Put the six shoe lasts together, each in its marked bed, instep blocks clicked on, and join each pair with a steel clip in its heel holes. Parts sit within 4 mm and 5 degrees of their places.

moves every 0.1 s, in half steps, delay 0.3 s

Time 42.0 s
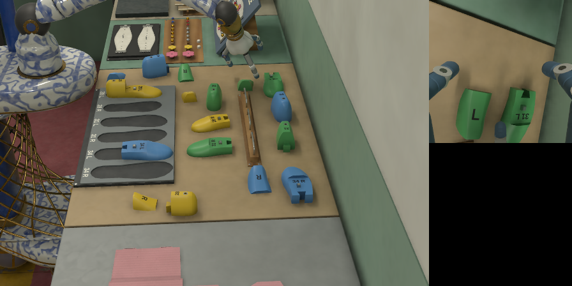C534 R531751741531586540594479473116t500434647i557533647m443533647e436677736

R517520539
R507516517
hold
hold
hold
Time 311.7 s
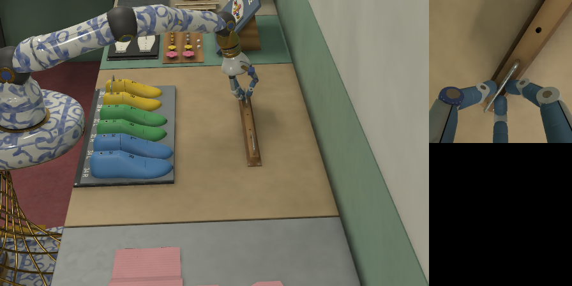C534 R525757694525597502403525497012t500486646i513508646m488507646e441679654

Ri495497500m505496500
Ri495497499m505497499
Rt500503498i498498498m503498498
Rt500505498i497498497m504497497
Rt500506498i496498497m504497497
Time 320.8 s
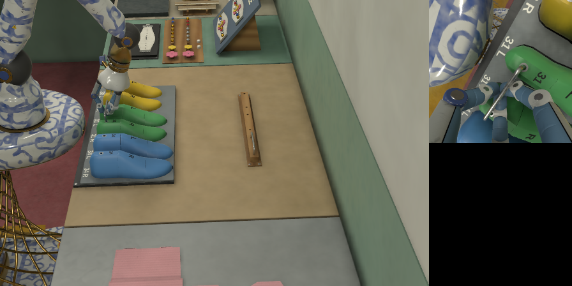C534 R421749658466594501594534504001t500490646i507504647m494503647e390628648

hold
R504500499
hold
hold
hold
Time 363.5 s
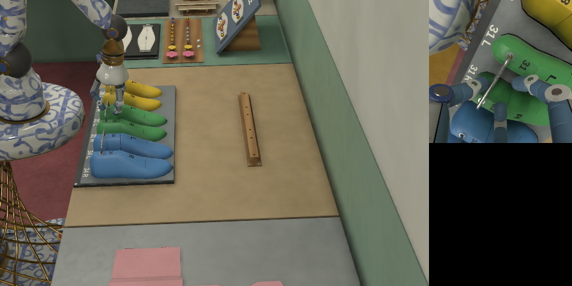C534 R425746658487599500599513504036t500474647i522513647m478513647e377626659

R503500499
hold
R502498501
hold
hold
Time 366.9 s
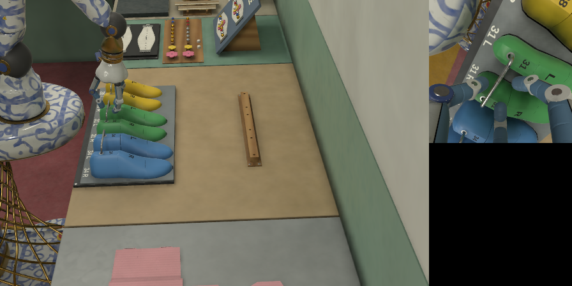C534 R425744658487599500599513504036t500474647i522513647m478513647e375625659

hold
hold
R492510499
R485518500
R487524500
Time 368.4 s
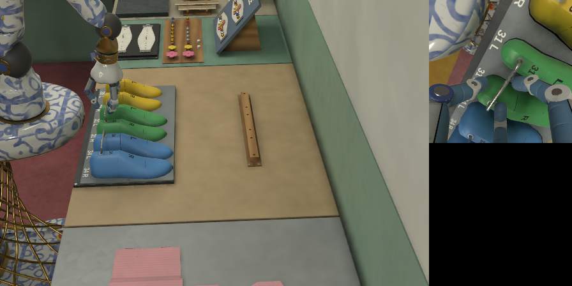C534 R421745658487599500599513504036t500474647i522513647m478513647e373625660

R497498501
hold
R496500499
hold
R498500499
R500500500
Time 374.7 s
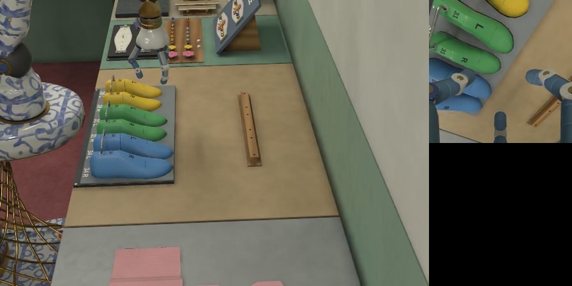C534 R459719659501600501600499504073t500455647i539522647m461522647e384627658

hold
hold
hold
hold
hold
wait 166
done
